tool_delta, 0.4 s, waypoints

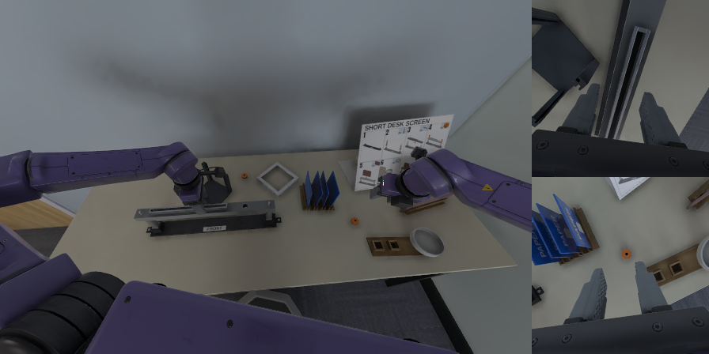R 349 464 286, 9 94 33, 97 0 -26, 38. L -214 530 299, 0 100 1, 14 1 -99, 52. Base. Camera 707, 0 79 61, 100 0 0

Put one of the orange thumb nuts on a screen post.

R500500500 L516465466500500443504 B500500500
